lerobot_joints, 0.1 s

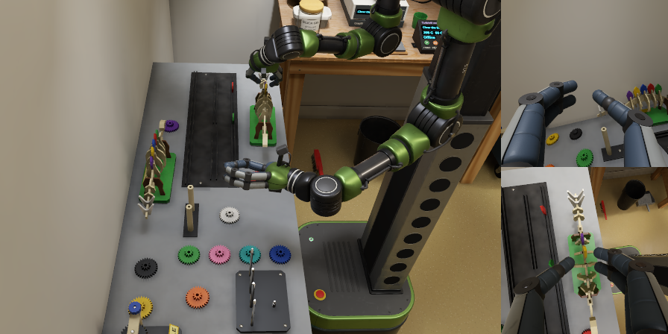R joints -26 -10 116 -37 -84 -163, 407 -192 1051, -12 -45 -89, -99 10 8, 27, tips 0 -23 145, 12 21 147, -12 21 146. L joints 31 -17 100 85 -71 -25, 525 280 1128, 99 -5 12, -1 -94 -34, 22, tips 0 20 145, 12 -19 147, -12 -19 147. Torso joints 830. Base. Camera 546 1059 1945, -6 -69 -72, -100 4 5
{"right_j1.pos": -25.8, "right_j2.pos": -9.7, "right_j3.pos": 115.8, "right_j4.pos": -37.5, "right_j5.pos": -84.1, "right_j6.pos": -163.3, "right_grip.pos": 21, "right_thumb_x.pos": 0.0, "right_thumb_y.pos": -22.7, "right_thumb_z.pos": 145.3, "right_index_x.pos": 11.5, "right_index_y.pos": 21.3, "right_index_z.pos": 146.5, "right_middle_x.pos": -11.5, "right_middle_y.pos": 21.1, "right_middle_z.pos": 146.4, "left_j1.pos": 31.5, "left_j2.pos": -16.9, "left_j3.pos": 100.2, "left_j4.pos": 84.7, "left_j5.pos": -71.4, "left_j6.pos": -24.6, "left_grip.pos": 17, "left_thumb_x.pos": 0.0, "left_thumb_y.pos": 20.2, "left_thumb_z.pos": 145.3, "left_index_x.pos": 11.5, "left_index_y.pos": -18.6, "left_index_z.pos": 147.0, "left_middle_x.pos": -11.5, "left_middle_y.pos": -19.2, "left_middle_z.pos": 146.6, "t1.pos": 830.1, "forward.pos": 0.0, "left.pos": 0.0, "turn_left.pos": 0.0}

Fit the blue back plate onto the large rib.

{"right_j1.pos": -31.9, "right_j2.pos": -3.2, "right_j3.pos": 106.3, "right_j4.pos": -39.5, "right_j5.pos": -85.3, "right_j6.pos": -157.7, "right_grip.pos": 25, "right_thumb_x.pos": 0.0, "right_thumb_y.pos": -24.3, "right_thumb_z.pos": 145.3, "right_index_x.pos": 11.5, "right_index_y.pos": 23.5, "right_index_z.pos": 146.5, "right_middle_x.pos": -11.5, "right_middle_y.pos": 23.2, "right_middle_z.pos": 146.4, "left_j1.pos": 31.5, "left_j2.pos": -16.9, "left_j3.pos": 100.2, "left_j4.pos": 84.7, "left_j5.pos": -71.4, "left_j6.pos": -24.6, "left_grip.pos": 17, "left_thumb_x.pos": 0.0, "left_thumb_y.pos": 20.3, "left_thumb_z.pos": 145.2, "left_index_x.pos": 11.5, "left_index_y.pos": -18.5, "left_index_z.pos": 147.1, "left_middle_x.pos": -11.5, "left_middle_y.pos": -19.3, "left_middle_z.pos": 146.5, "t1.pos": 830.1, "forward.pos": 0.0, "left.pos": -0.2, "turn_left.pos": 0.0}
